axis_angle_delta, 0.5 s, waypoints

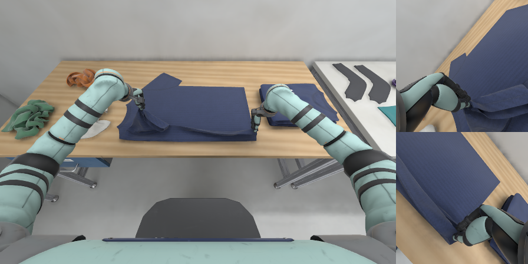R 477 -256 867, -45 0 -89, 89 5 -45, 0, tips 12 29 105, 18 40 105, 4 42 106. L 538 242 947, -7 0 -100, -100 7 7, 0, tips 11 -33 105, 18 -39 105, 4 -40 105. Base. Head 0 53. Camera 104 0 1414, 55 0 -84, 0 -100 0

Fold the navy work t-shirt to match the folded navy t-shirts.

right position: 0.9 -0.2 -0.3; rotation: -0.09 0.99 -0.07 5.9; thumb: 0.4 3.3 -1.7; index: -0.3 -2.1 -1.2; middle: 0.1 -1.2 -0.7
left position: 3.0 -0.1 -2.1; rotation: -0.02 0.86 0.51 2.4; gripper: 0.1; thumb: 0.6 -3.2 -1.7; index: -0.4 1.9 -1.1; middle: 0.1 1.0 -0.6
base: 0.0 0.0 0.0
